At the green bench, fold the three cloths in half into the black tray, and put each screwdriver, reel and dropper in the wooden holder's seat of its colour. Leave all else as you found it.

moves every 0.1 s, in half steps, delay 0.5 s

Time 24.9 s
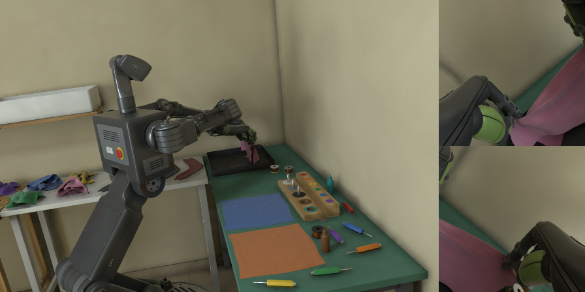C516 R522631695545589509586454524000t511554617i520540622m504561623r488553619l473550609e500571617 L517632740545589499411545504000t510453619i522453625m504441623r489458619l472451610e418575701

R496500496 L496500496
R494506496 L492504496
R488512498 L488510496
R484518498e498528504 L484516496
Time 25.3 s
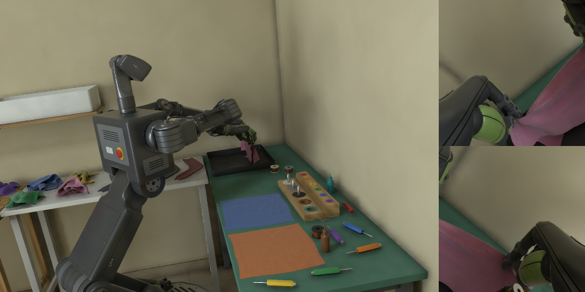C516 R522632695545589509586454524000t511554617i520540622m504561623r488553619l473550609e500571617 L517632740545589499411545504000t510453619i522453625m504441623r489458619l472451610e418575701

R480524496e498540502 L480522494
R478528494e496538502 L476526494
R476526496e494540502 L474526494
R474524496e494544500 L474524494
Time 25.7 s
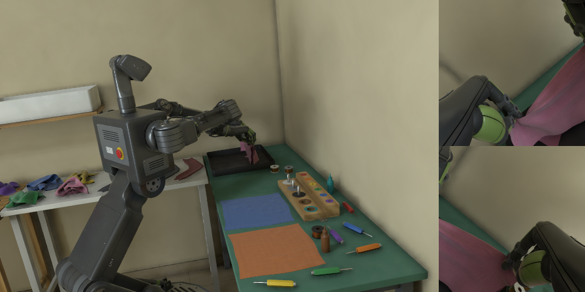C516 R521633695545589509586454524000t511554617i520540622m504561623r488553619l473550609e500571617 L516633740545589499411545503000t510453619i522453625m504441623r489458619l472451610e417575701

R472526496e492544500 L474524494
R472526494e492542498 L472522492
R472522494e490542498 L472518494
R470522494e488540498 L472520494
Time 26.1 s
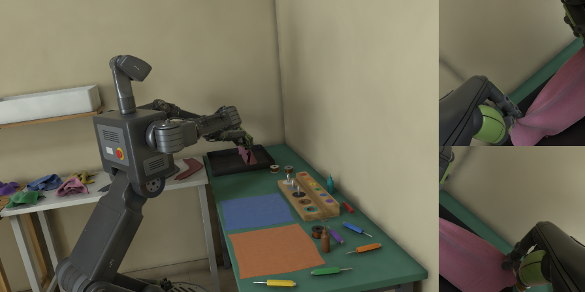C516 R516639695545589509586454524000t511554617i520540621m504561623r488553619l473550609e499580618 L511640740545589499411545503000t510453619i522453625m504441623r489458619l472451610e412576705

R472522494e486538500 L470520494
R472520494e484530504 L470520494
R470520494 L470520494
R470518496502498500500 L470518494
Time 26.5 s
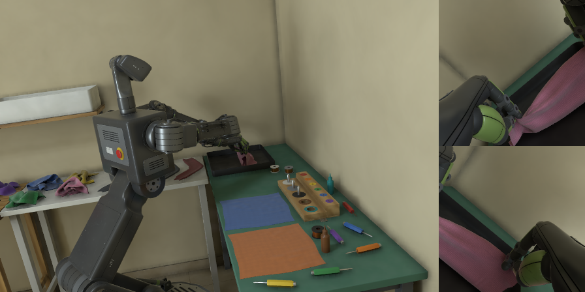C516 R511644694545589509586454523000t511554617i520540621m504561623r488553619l473550609e498587618 L505645739545589499411545503000t510453619i522453625m504441623r489458619l472451610e408577707

R470518494 L468516494
R470516494 L468516494
R472514494 L472512494
R476512494 L476510494
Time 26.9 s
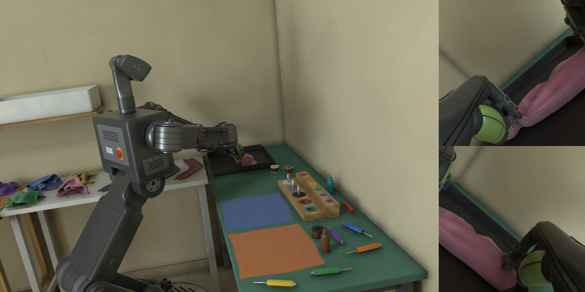C516 R504649694545589509586454523000t511554617i520540621m504561623r488553619l473550609e495595618 L499650738545589499411545503000t510453619i522453625m504441624r489458619l472451610e402579710

R482506496 L482504496
R490502496 L490502496
R496500496
L498498498
